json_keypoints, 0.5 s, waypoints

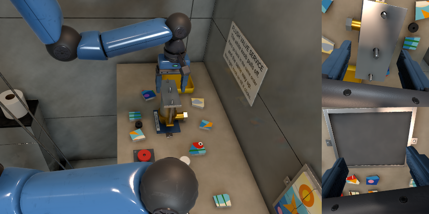R 328 -324 198, 0 0 -100, 0 100 0, 94. L 511 154 169, -1 0 -100, -99 16 1, 75. Base. Camera 252 -473 722, 25 68 -69, 96 -29 6
{"right": {"points": [327.9, -324.1, 317.7, 328.0, -381.1, 197.7, 328.0, -267.1, 197.7]}, "left": {"points": [511.6, 154.5, 289.3, 463.8, 161.8, 169.6, 557.7, 146.7, 168.9]}, "base": [0.0, 0.0, 0.000]}

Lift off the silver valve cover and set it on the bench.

{"right": {"points": [327.3, -324.2, 317.8, 327.4, -381.2, 197.8, 327.4, -267.2, 197.8]}, "left": {"points": [511.1, 153.5, 274.2, 477.3, 159.5, 154.3, 544.5, 148.6, 154.1]}, "base": [0.1, 0.0, 0.000]}
